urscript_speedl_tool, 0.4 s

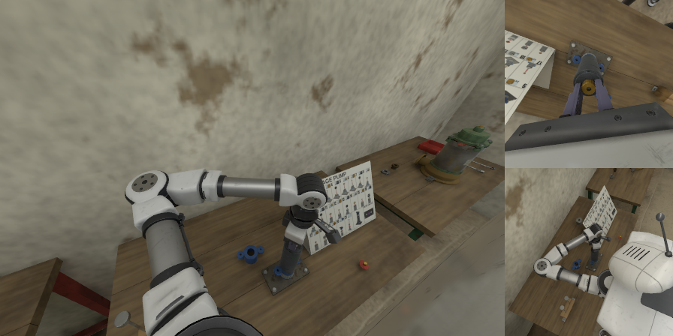R 129 499 270, 0 100 0, -51 0 -86, 24. Base. Camera 728, 0 61 79, 100 0 0

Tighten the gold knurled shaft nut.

speedl(in_tool([-0.001, -0.001, 0.000, -0.01, -0.01, 2.05]), a=5)
rq_move(255)
set_base([0.000, 0.000, 0.000])
